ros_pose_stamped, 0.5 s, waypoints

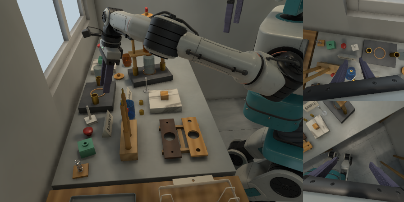R 306 -211 289, 0 0 -100, 0 -100 0, 128. L 608 319 165, 16 23 -96, 81 -58 0, 45. Base. Camera 37 827 636, 46 -66 -60, -84 -55 -4
right_pose: {position: {x: 0.3061, y: -0.2114, z: 0.2885}, orientation: {x: -1.000, y: 0.000, z: -0.001, w: 0.001}}
right_gripper: {position: 0.1280}
left_pose: {position: {x: 0.6083, y: 0.3195, z: 0.1645}, orientation: {x: -0.882, y: -0.451, z: -0.124, w: 0.066}}
left_gripper: {position: 0.0452}
base: {forward: 0.0000, left: 0.0000, turn_left: 0.000}

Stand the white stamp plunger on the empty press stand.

right_pose: {position: {x: 0.3062, y: -0.2114, z: 0.2884}, orientation: {x: -1.000, y: 0.000, z: 0.000, w: 0.001}}
left_pose: {position: {x: 0.6706, y: 0.3834, z: 0.1076}, orientation: {x: -0.806, y: -0.562, z: -0.153, w: 0.109}}
base: {forward: -0.0002, left: 0.0000, turn_left: 0.000}
